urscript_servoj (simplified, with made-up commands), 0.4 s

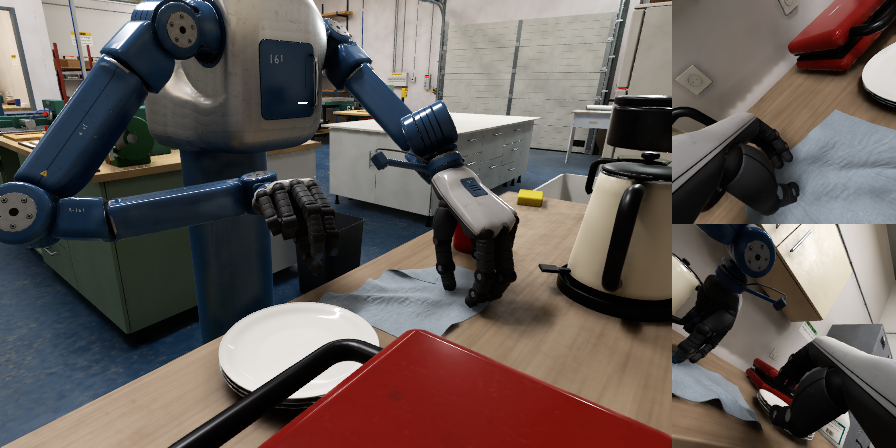R joints -4 46 -46 136 -64 -85 84, 554 -295 75, 74 -33 -59, 54 -23 81, 31, tips 21 40 177, 34 92 178, 9 93 178, -14 58 94, -31 56 84. L joints 48 8 -60 93 18 -84 47, 739 -141 22, 1 0 -100, -96 27 -1, 35, tips 21 -38 177, 34 -95 178, 9 -94 177, -14 -57 94, -30 -55 84. Torso joints 451. Camera 989 -747 344, -62 71 -32, 75 66 0
right: servoj([-0.0717, 0.8050, -0.8105, 2.3802, -1.1223, -1.4764, 1.4624])
right: rq_move(197)
right: set_thumb([0.021, 0.040, 0.177])
right: set_index([0.034, 0.092, 0.178])
right: set_middle([0.009, 0.093, 0.178])
right: set_ring([-0.014, 0.058, 0.094])
right: set_little([-0.031, 0.056, 0.084])
left: servoj([0.8350, 0.1323, -1.0454, 1.6261, 0.3185, -1.4642, 0.8186])
left: rq_move(189)
left: set_thumb([0.021, -0.038, 0.177])
left: set_index([0.034, -0.095, 0.178])
left: set_middle([0.009, -0.094, 0.177])
left: set_ring([-0.014, -0.057, 0.094])
left: set_little([-0.030, -0.055, 0.084])
set_torso([0.451])

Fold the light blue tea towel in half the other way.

right: servoj([-0.0282, 1.0143, -0.7212, 2.4741, -0.7414, -1.2840, 1.4721])
right: set_little([-0.030, 0.056, 0.084])
left: servoj([0.8309, 0.1343, -1.0495, 1.6240, 0.3138, -1.4596, 0.8188])
left: rq_move(190)
left: set_index([0.034, -0.094, 0.178])
left: set_little([-0.030, -0.056, 0.084])
